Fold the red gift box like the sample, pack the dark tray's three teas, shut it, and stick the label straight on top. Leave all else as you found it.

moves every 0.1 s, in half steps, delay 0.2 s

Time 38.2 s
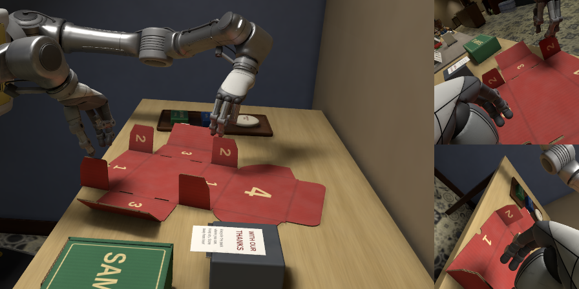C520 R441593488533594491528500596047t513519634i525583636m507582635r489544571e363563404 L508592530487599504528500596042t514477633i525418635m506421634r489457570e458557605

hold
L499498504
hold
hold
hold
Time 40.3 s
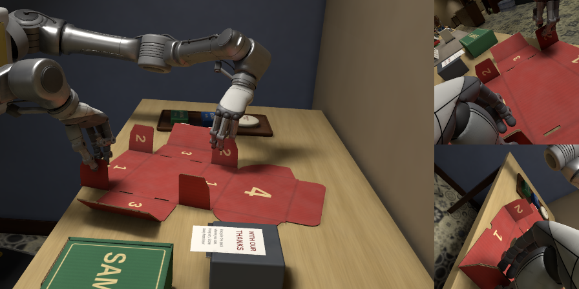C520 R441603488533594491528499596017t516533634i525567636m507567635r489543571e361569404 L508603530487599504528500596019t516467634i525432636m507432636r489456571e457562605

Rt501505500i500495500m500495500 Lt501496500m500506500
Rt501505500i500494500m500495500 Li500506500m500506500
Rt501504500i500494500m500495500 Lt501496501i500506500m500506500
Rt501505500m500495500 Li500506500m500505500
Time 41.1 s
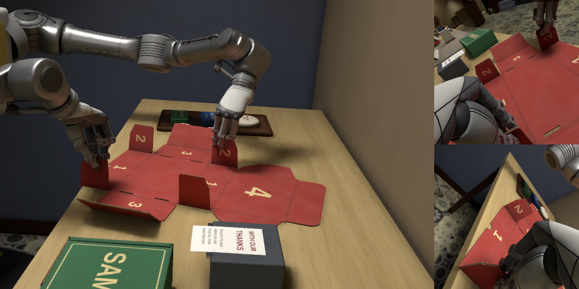C520 R441603488533594491528499596000t517540635i526557636m507557636r489543571e361569404 L508602530487599504528500596000t517460635i526444636m507444636r489456571e457562605

Rt503529486r500500497 Lt503470486i496514493m498515491r500500497
Rt503528487i496484493m497487493r500500497 Lt503470486i496515493r500500497
Rt503528487m496487493r500500497 Lt503470486r500500497
Rt503528487r500500497 Lt503470486r500500497
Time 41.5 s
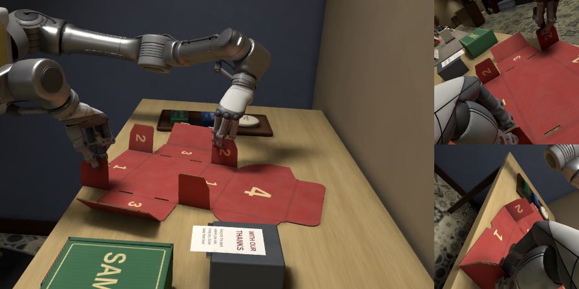C520 R441603488533594491528499596000t517543634i524556635m509556634r489544568e361569404 L508603530487599504528500596000t517458634i524445635m508445635r489456568e457562605

Rt503529486i501484493r500501497 Lt503470486m498515491r500499497
Rt502529486r500501497 Lt503470486r500499497
Rt502529486r500501497 Lt503470486r500499497
Rt502530486i493487494r500501498 Lt503470486
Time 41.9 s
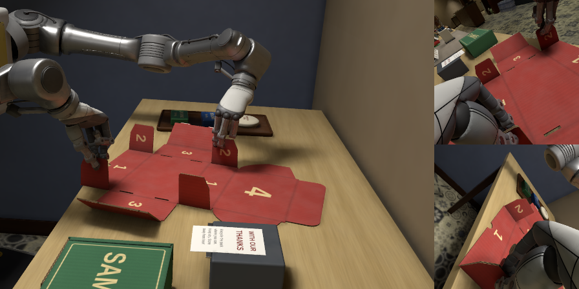C520 R441603488533594491528499596000t517542634i527555635m508556634r489544564e361569404 L508603530487599504528500596000t517458634i523445635m507445635r489456564e457562605

R500502502t503530486i492488495r500501498 L497500503t502470486r500499498
R502508500t503530486i493487494r500501499 L495506505t502470486
R506510500501500504500t503530486i496486493r500501499 L493510504499500496500t502470486r500499499
R511512497501500511500t503530486i497485493 L488512505499500489500t502470486
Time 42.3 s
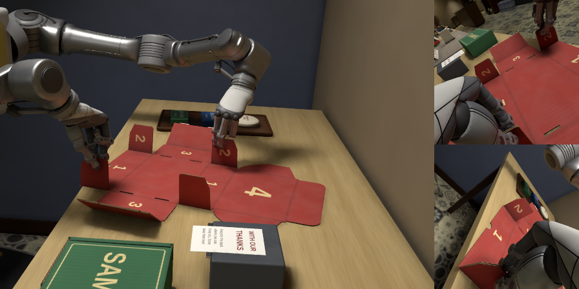C520 R441603488533594491528499596000t517542634i525555636m508555634r489546561e361569404 L507603530487599504528500596000t517458634i523445635m507445635r489455561e457562606

R516512494505500520500t503530487 L486514507494500482500t502470486i498514494
R523510491507502529500t503530486i496486494 L482514508492500475500t502470486
R525510492510502534500t503529487 L479514509489500468500t502471487
R527510492511500536500t503529487 L477514509490500466500t502471487e485524577
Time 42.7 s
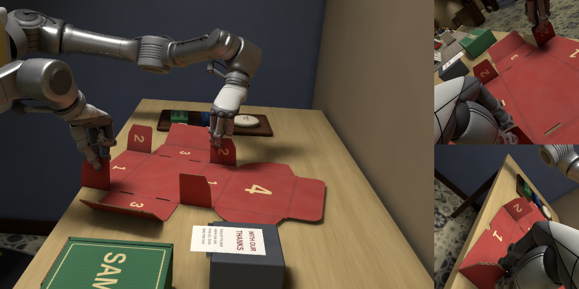C520 R442603487524597494528499596000t517542634i527555635m508555634r489546560e364568405 L506603531497600501528500596000t517458634i523445635m507445635r489454560e457564611

R525512490511500538500t503529487 L475516508490500466500t503470486i498515493
R525514490511500538500t503529487 L476518506490500466500t504470486m498515492
R525514490509500537500t503529487 L475520508490500466500t504470486
R527516490509500537500t503529487 L473520508490500466500t504470486
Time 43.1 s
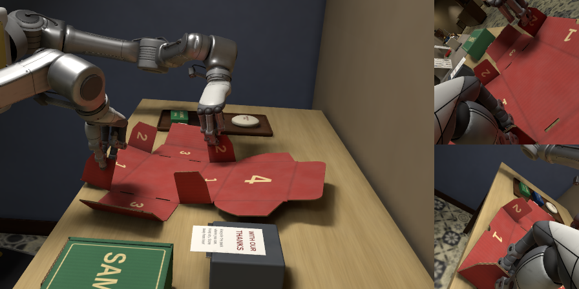C520 R446602486500600501528499596000t517542634i527555635m508556634r489546560e372565409 L503602532522597494528500596000t517458634i524445635m507445635r489454560e454568626

R529518491509500537500t503529487 L471522509490502466500t504470486
R529520491510500535500t503529487 L471524509489502468500t504470486
R530520489509500529500t503529487 L469526509491500471500t504470486
R532522489507500522500t503529487 L466528510493500478500t504470486
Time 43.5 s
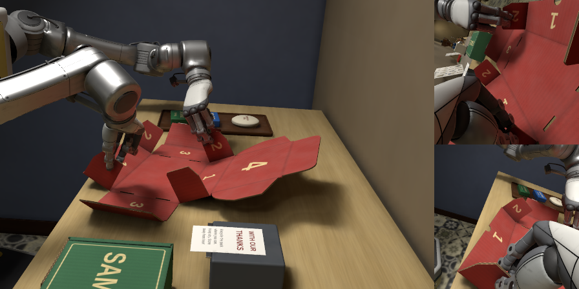C520 R450602485475596508528500596000t517542634i527555635m508556634r489546560e382565415 L499602533545588487528500596000t517458634i524445635m506445635r489454560e449574638

R532524489500500506500t503529486 L465530510496500484500t504470486
R527524490493500486500t503529486 L468532511t504470486
R521526491491500477500t503529486m497486492 L471534509t504470486
R519530490494500482500t503528487i494485493 L475536508t504469486m499514493
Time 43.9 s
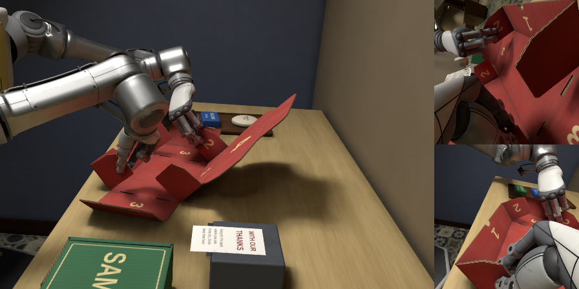C520 R456604484465593511528500596000t517543633i528555635m508557635r489546560e390567421 L493605534559579483528500596000t517458634i524445635m506446635r489454560e444581646

R520532493497500489500t503528487 L480538507500500502500t504469486
R519534497t503528487m496485491 L484534506499500498500t504469486
R516528500t503528487e510506511 L487530501498500491500t504469486
R510520501t503528487 L487528493494500482500t504469486
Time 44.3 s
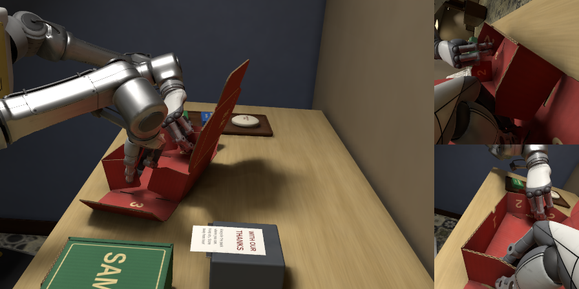C520 R461608482474596508528500596000t517543633i528555635m509557635r489546560e389568421 L488609536560578482528500596000t517459634i524445635m508446635r489454560e441585649

R505512503t503528487i494486494 L487526486492500475500t504469486
R503508505t503528487 L487526480491500471500t504469486
R503506505t503528487m500484490 L490522481492500473500t504469486m497513493
Rt503528487 L492516490t504469486
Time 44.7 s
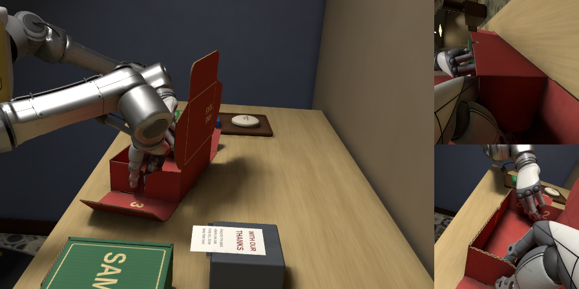C520 R463611483475596508528500596000t517543634i527555635m505557635r489546560e391569422 L486613534571567479528500596000t517459634i524445635m508446634r489454560e436593650

Rt503529487 Lt504469486i497516493
Rt503528487 Lt504469486
Rt503528487 L497512497499500498500t504469486
Rt503528487 Lt504469486
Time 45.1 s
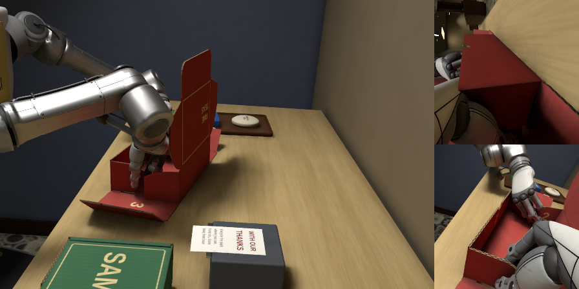C520 R463611483475596507528500596000t517543634i527554635m507557635r489546560e391569423 L486613532576561478528500596000t517459634i526444636m507447635r489454560e433600648

Rt502528487m499483490 Lt504469486
R500500500500500500500t502528487i495487494 Lt504469486
Rt502528487 Lt504469486
Rt502529487m500483489 Lt504469486
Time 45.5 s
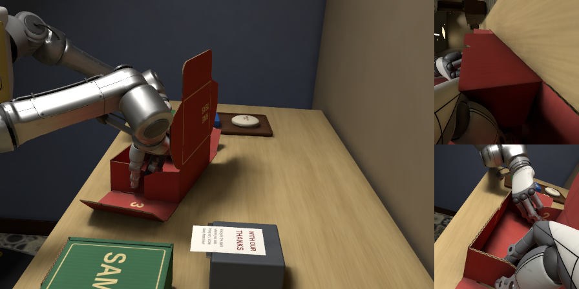C520 R463611483475596507528500596000t517542634i527554635m505557635r489546560e391569423 L486613532577560478528500596000t517459634i526444636m507447635r489454560e433601648

Rt502529487 Lt504469486
Rt502528487 Lt504469486
R498500500500500500500t502528487 Lt504469486
Rt502528487 Lt504469486
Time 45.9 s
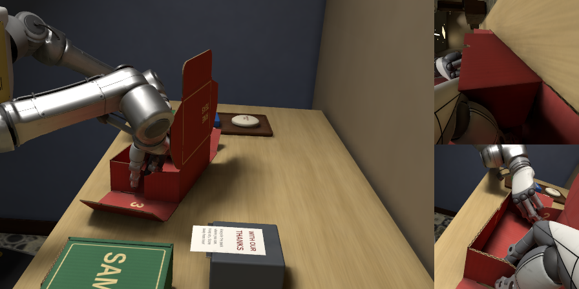C520 R463611483474596507528500596000t517542634i527554635m507557635r489546560e391569423 L486613532577560478527500596000t517459634i526444636m507447635r489454560e433601648

R500500500t502528487 Lt504469486
Rt501528487 Lt505469485i495516492
R498500500500500500500t501528487 Lt505469485
Rt501528487 L496514499t504468485i494515493
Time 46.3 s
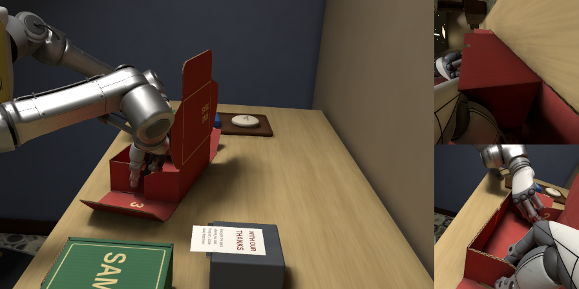C520 R463611483474596507527500596000t517542634i527554635m507557635r489546560e391569423 L486613532577560478527500596000t517459634i527444636m507447635r489454560e433601648

Rt501528487 Lt504467485i493513494
Rt501528487 Lt504467486
Rt500520492i497491496m499488493 Lt503469486i496516493m499512492
Rt500506498i499497499m500496498 Lt503470487m499513492
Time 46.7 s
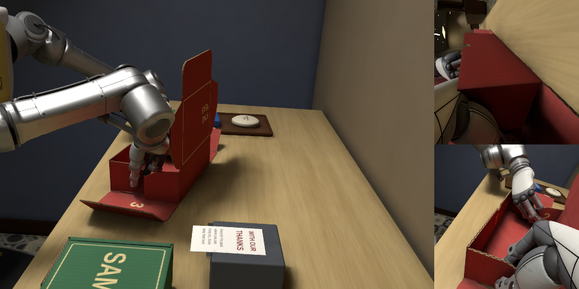C520 R463611483473596508527500596000t517542634i527554635m507557635r489546560e392569423 L486613532576561478527500596000t517459634i524444635m507447635r489454560e433601648

Rt500499500i500501500m499500500 Lt503470487i498517492
Rm499501500 Lt502470487i501517492
Ri500501500 Lt502470487i502518492
Rt500500499i500501500m500501500 Lt501470487
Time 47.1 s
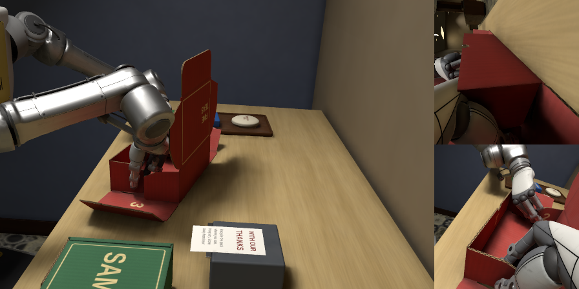C520 R463611483473596508527500596000t517540634i527556635m507558635r489546560e391569423 L486613532576562478528500596000t517459634i518445635m505447634r489454560e433600648

Rt500497500i500503500m500503500 Lt501470486i500517492
Rt499494500i499508500m500507500r500499504 Lt501469486i497514493
Ri499508500r500497507 Lt500470486i498515493
R500498500t500498500m500503500r500497507 Lt500470486i500517492
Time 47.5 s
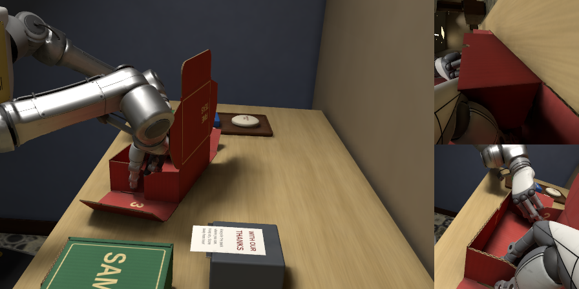C520 R463611483474596507527500596005t517538634i527558635m507561635r489546560e391569423 L486613532576561478528500596000t517459634i521445635m505448634r489454560e433600648

R498488500499502496500t500499500i500503500m500502500r500499506 Lt499470487i499516493
R494454492496502483500t499496500i500505500m500504500r500500504 Lt499470487
R488424481497502472500r500500503 Lt499471487i500517492
R486416465506502467500t500498500 Lt498471487i501518492
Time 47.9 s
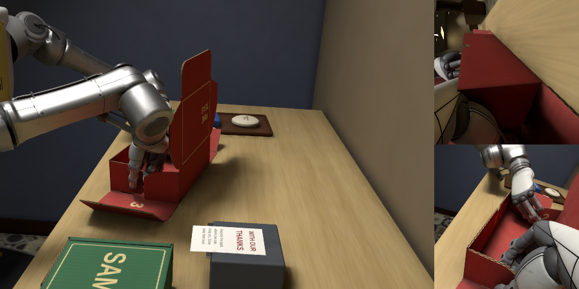C520 R463610483476597507528500596015t516534634i526566635m507566635r489543569e391568423 L486613532576561478528500596000t517459634i520444635m505447634r489454560e433600648

R485434453516502469500t500499500i500502500m500502500 Lt498471487
R483456436521502472500 Lt497470487i500516493
R479474422524502477500t500498500i500502500m500502500 Lt497470486i498514493
R472496406527502484500i500502500m500502500e426522465 Lt497470486i497511495
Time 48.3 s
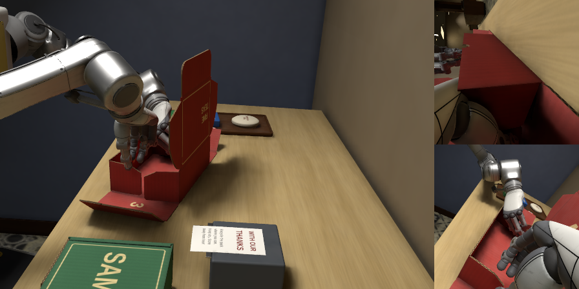C520 R461594475498599513528488595023t515531634i526570635m507570635r489543571e381564414 L486613532576561478528500596000t517459634i524445635m505448634r489454560e433600648

R469512395529500491500t500498500i500502500m500502500e431526472 Lt497468486i496509496m501511493
R467520388531500493500t499497500i500503500m500503500e439532480 Lt496470487i497512495
R470520397527500492500m500503500e453532488 Lt496470487
R481514437516500496500e479516495 Lt496470487
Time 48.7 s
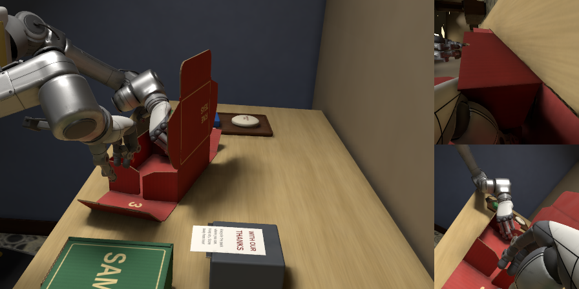C520 R456594456510594532527467590027t515529634i526572635m507572635r489543571e365568406 L486613532576561478528500596000t517459634i526445635m504448634r489454560e433600648

R493506480e498504500 Lt496470487
Re508500502 Lt495470487
Lt495470487
Lt495470486
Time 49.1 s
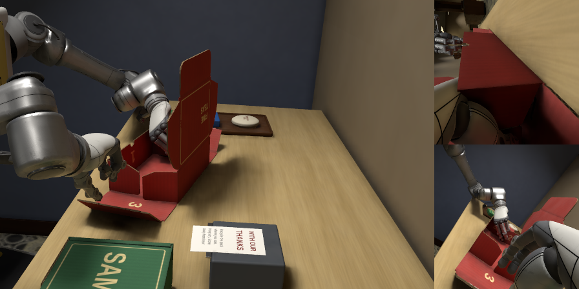C520 R453596446512590541526457587032t515527634i526574635m507575635r489543571e358572404 L486613532576561478528500596000t517460634i525445635m504448634r489454560e433600648

Lt495470487
R500502502 Lt494470487
R501522504500498500500 Lt494470487
R504550509 Lt494470487
R507560520 Lt494470487
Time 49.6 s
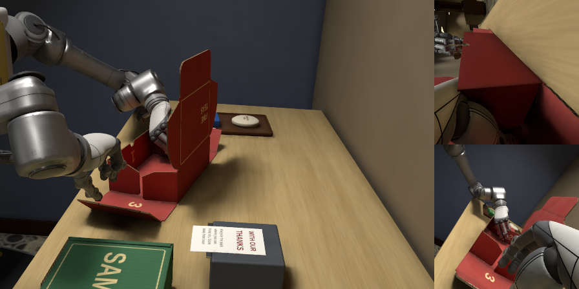C520 R453596446512591541526458587032t515527634i526574635m507575635r489543571e358572404 L486613532576561478528500596000t517460634i525445635m504448634r489454560e433601648

R510554534500498500500 Lt493470487
R513542547 Lt493470487
R515536553 Lt493470487
R514524551 Lt493470487
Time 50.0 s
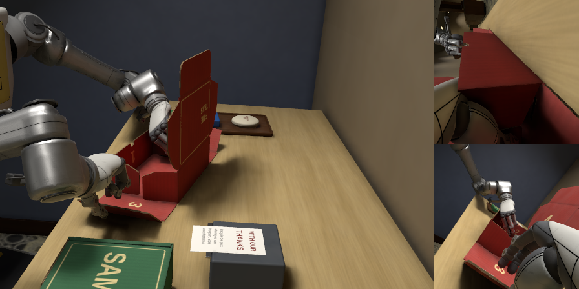C520 R454608450511591541525457587032t515527634i526574635m507575635r489543571e360578406 L486613532576561478528500596000t517460634i525445635m504448634r489454560e433600648

R511514544e514508510 Lt492471487
R509504539496500501500 Lt492471487
R508496535489500501500 Lt492471487
R507486531481500503500 Lt491471487
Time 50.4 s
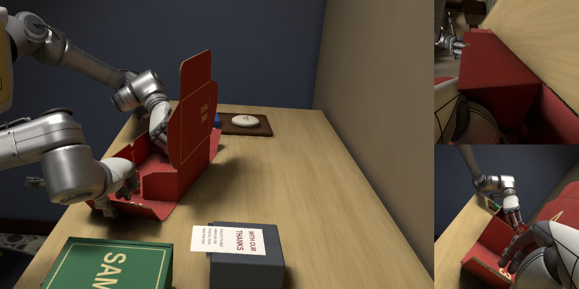C520 R457613460511591541525458587032t515527634i526574635m507575635r489543571e363582408 L486613532576561478528500596000t517460634i525445635m504448634r489454560e433600648

R508476527476502506500 Lt491471486m501512492
R507470522473502508500t501506500 Lt491471486
R505468520473500508500t501509500 Lt491471487
R505468520478500507500t502511499 Lt491470487
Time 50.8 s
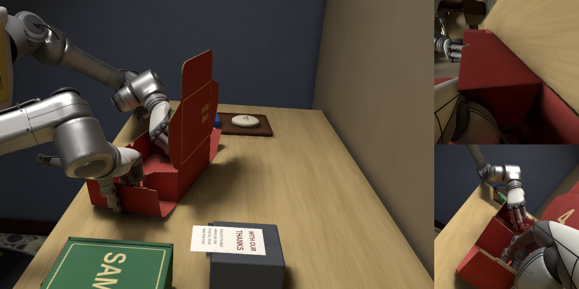C520 R458610465508596527526472592039t513519635i526574635m507575635r489543571e366577408 L486613532576561478528500596000t517460634i525445635m506448634r489454560e433600648

R505468520480500505500t502513499 Lt491470487
R506470524480500505500t502514498 Lt492470487
R508474527480498505500t503515498 Lt504468486i496514493m499511493
R503484513491498502500t503514498 Lt504468486
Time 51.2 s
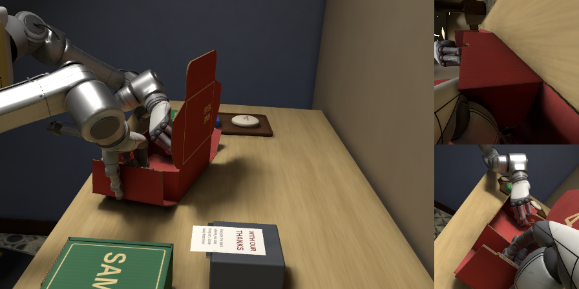C520 R459604468503599511528488595038t514521635i526574635m507575635r489543571e372569409 L486613532577560478528500596000t517460634i525445635m507448634r489454560e433601648

R496498493509500498500t503515498 Lt504468486i497515493
R491508471524500494500t503514497r500500501 Lt503470487i499516493
R488512460534500490500t502512497 Lt503470487m501513493
R485506455535500490500e454534484 Lt503470486m501513492
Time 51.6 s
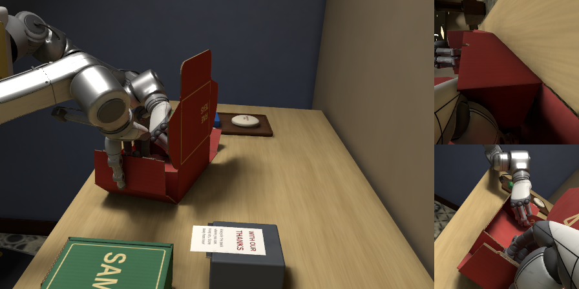C520 R459602468502600509527491596032t515527635i526574635m507575635r489543571e374566410 L486613532576561478528500596000t517459634i522444635m504447634r489454560e433600648

R484494450535500490500t501506499m500499500e458524485 Lt503470486
R485466447529500491500t500502500e470510488 Lt502470486
R484438442524500494500t500499501i500499500m500499500e476496490 Lt502470486
R482430440524500494500t499494501i500495500m500496500e482492491 Lt502470486
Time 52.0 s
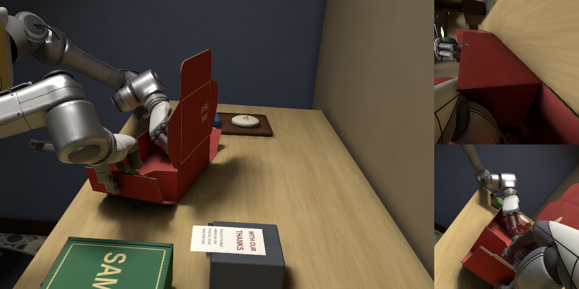C520 R457602459509594533525466590022t516536632i526574635m507575635r489543572e365572407 L486613532576561478528500596000t517459634i522444635m505447634r489454560e433600648

R481444437526500494500t500501500i499497499m500497499r500500499 Lt502470486
R481494437524500494500t501515496i498492498m499491497r500500497 Lt501470487
R484542442520500495500t503530489i498486496m499486494r500500497 Lt501470487
R489550462513500499500t499494502i501501501m500500501r500500501 Lt501470487
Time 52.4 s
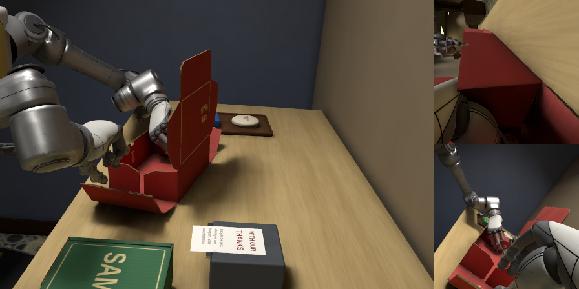C520 R454589447514586549523449583020t516535633i525570635m507571635r489543571e359572404 L486613532576561478528499596000t517459634i522444635m505447634r489454560e433600648

R493524486t497486505i501503502m501503503 Lt501470486
Rt498491503i500502501m500503502r500501500 Lt501470486
Rt499495502i500501501m500501501r500500501 Lt501470486
Rt499497501i500500501m500500501 Lt500470487
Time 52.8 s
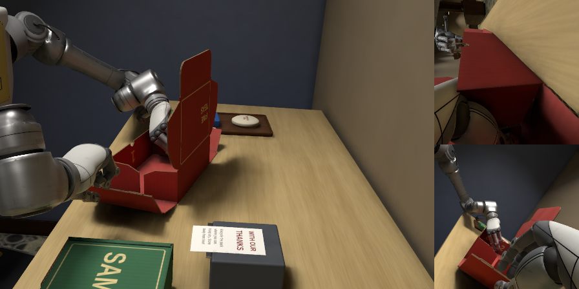C520 R452596440516581556522442578014t516537633i525567635m507567635r489543571e357578405 L486613532576561478528499596000t517459634i522444635m505447634r489454560e433600648

Rr500499501 Lt500470487
Ri500499500 Lt500470487
Lt500470486
R503520511 Lt501462480i498520490m500517489
R508552527 Lt502460478i497521489m499518488
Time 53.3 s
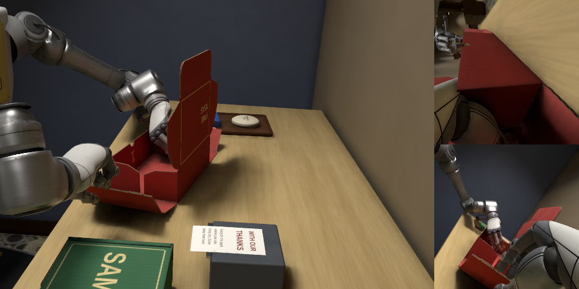C520 R452596441515582556523442579016t516535634i525567636m507567636r489543572e357577405 L486613532576561478528499596000t517459634i522444635m505447634r489454560e433600648

R512572542e513536516 Lt502460478m499518488
R514566549e513534516 Lt502460478i495520490
R515544555m500502500e515526514 Lt502460478
R516516560m500501500 Lt502459478i494519491
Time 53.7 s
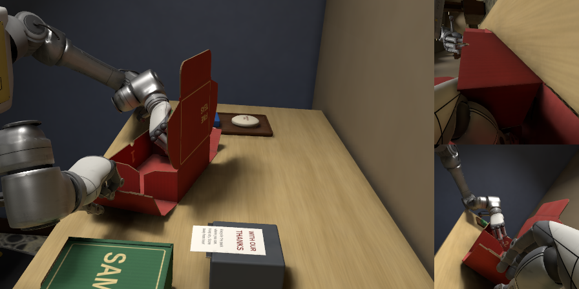C520 R453605445515582556523442579015t516535634i525567636m507565635r489543572e358582406 L486613532576561478528500596000t517459634i526445635m507447634r489454560e433600648

R514480557t500497500i500503500m500504500 Lt502459478
R513460553t500499500i500501500m500502500 Lt502459478
R513452553t500497500i500503500m500507501 Lt502459478
R514456557t500499500i501505500m500507501 Lt502459478i494519490
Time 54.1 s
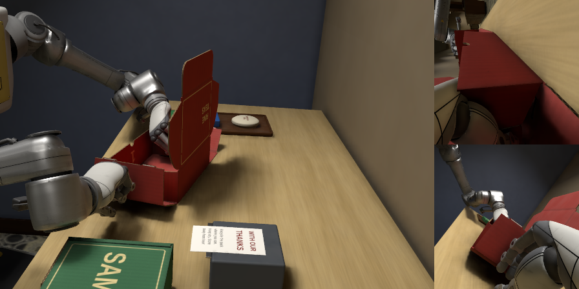C520 R456609456515582556523442579016t516534634i525567636m507565634r489543572e360585408 L486613532577560478527500596000t517459634i526445636m507447634r489454560e433601648

R516462558505500497500t500497500i501507501m500509502e523494508 Lt502459478
R515466555514500495500i501506501m500508502e522506512 Lt502459478
R515474555517500496500t500497500i500506500m500508501e521518516 Lt502459478
R514488557516500496500i500506500m500504500e522526520 Lt502459478i494520490
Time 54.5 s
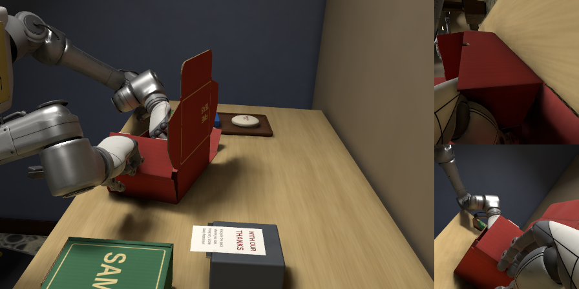C520 R459601467516581556522441578023t515531634i526570635m507571635r489543572e364583409 L486613532576561478528500596000t517459634i526445635m507447634r489454560e433601648

R513500553507500498500t500497500i500506500m500503500e520518518 Lt502459478
R511504544496500501500i500505500e522502512 Lt502459478
R508504533483500504500t499496500i500503500m500506501e522478502 Lt502460478
R505504522471500507500t500498500i500499500m500503501 Lt502460478
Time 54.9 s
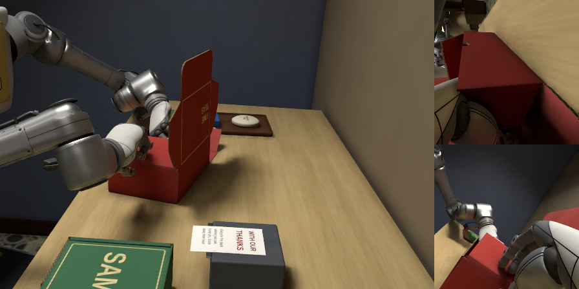C520 R462597478518575564521434572032t515528634i526576635m507576635r489543572e367587412 L486613532576561478528500596000t517459634i525444635m507447634r489454560e433601648

R503506513465500510500i500497500 Lt502460478
R502510509462500511500t500503500i500499500m500501500 Lt502460478
R502512509462500511500t501509498i500498499m500497499r500501498 Lt502460478
R502512509462500511500t501508498r500500497 Lt502460478
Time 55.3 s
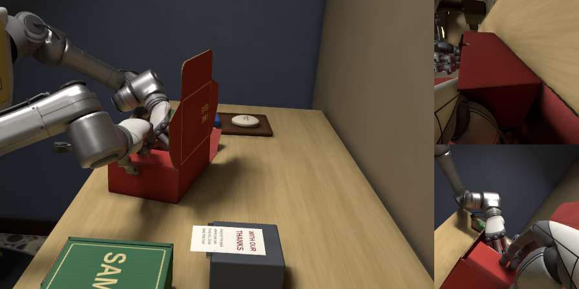C520 R464599482514586550523448582037t514525634i526578635m507580635r489543572e371579412 L486613532576561478528500596000t517459634i525444635m507447634r489454560e433601648

R502512509462500511500t500506499i500498500m500496499r500500497 Lt502460478
R500510508460500510500t500504499r500500498 Lt502460478
R500512508465500510500t499504500 Lt502460478
R500514506471500507500t499504500i499498500e526470513 Lt502460478
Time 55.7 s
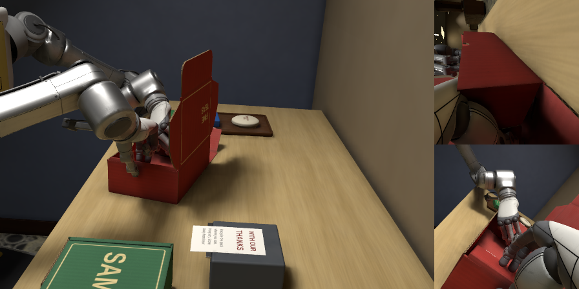C520 R464601483506597525526474593031t515530633i526576634m507578634r489543569e378570413 L486613532576561478528500596000t517459634i525444635m507447634r489454560e433601648

R500522502484500504500t499504500e513488507 Lt502460478
R498528500496500501500t499505499i500497500m500498501 Lt502460478
R497534497502500499500t499506499m500497500 Lt502460478
R499536498t499507498i500496499m500497499 Lt502460478
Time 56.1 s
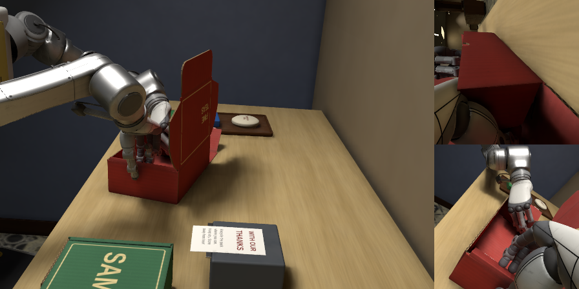C520 R464604483501600505527494596028t515531634i525575635m507576634r489544568e382563415 L486613532576561478528500596000t517458634i525444635m507447634r489454560e433601648

R497540497t499509498i500496499m500496499 Lt502460478
R497550497t501511497r500500501 Lt502460478
R497550495499500504500t501513497m500497500 Lt502460478
R495548495496502507500t501514497i499497500 Lt502460478
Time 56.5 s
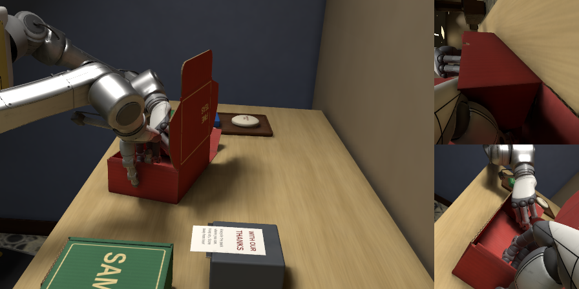C520 R464608483503600506527494596025t515531634i525572634m507573634r489545563e382566415 L486613532576561478528500596000t517458634i525444635m507447634r489454560e433601648

R495536495494502509500t501516496i499496499m500497499 L500508502499502504500t501460478
R494520492493502511500t501517495r500498505 L500504506501500511500t501460478
R494504490494502509500t501517495i499495499m500496499 L501500511502500515500t501460478
R494488490494502507500t501518495i499494499m500495499 L501496513504498517500t501460478
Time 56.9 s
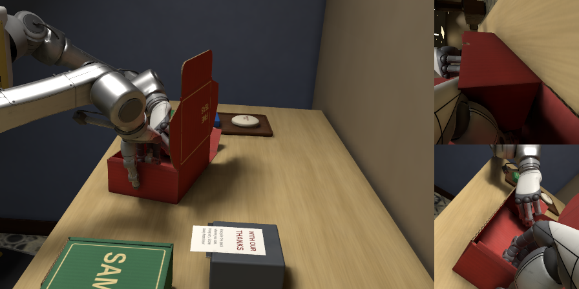C520 R464609483503600499526500596024t515531634i525571634m507571634r489546560e384565416 L486613533576562478528500596000t517458634i525445635m507447634r489454560e434600648

R494484490497502505500t501518495i499492499m500493498r500499504 L499494510505498514500t501460478
Rt501518495i499490498m500491497 Lt501460478i495519491
R495494497503502503500t501519494i499488497m499489496r500500501 Lt501460478
R495498497513500499500t502520493i499487496m499488496 Lt501460478i495517491
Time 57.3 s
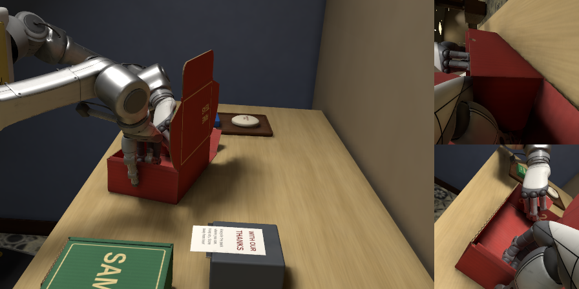C520 R464608481499600493527507596022t516535633i525573635m507573635r489545564e385562416 L486613535569570481527500596000t517459634i525446635m507446634r489454560e436594649

R495498495520500495500t502522492i499487496m499488496 Lt502459478i494516492
R496500493524500494500t502524491 Lt502459478
R498502493522502493500t502525491i499488497r500500499 Lt502459478
R499502496515502498500t502526490m500490496 Lt502458477i493513493
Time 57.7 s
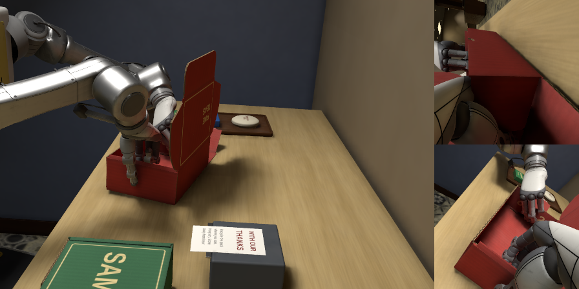C520 R463607481500600500527500596019t516535634i525570635m506570634r489546564e383563415 L486612535569570481527500596000t517459634i527447635m507446634r489454560e436593650

R499502498t503528489i498489496 Lt502458477
R498502500504500501500t503528489i498488496m500490496 Lt502458477i493514493
Rt503530488i498488496 Lt502459477i494516492
Rt503531487i498488496m500489495 Lt502459477
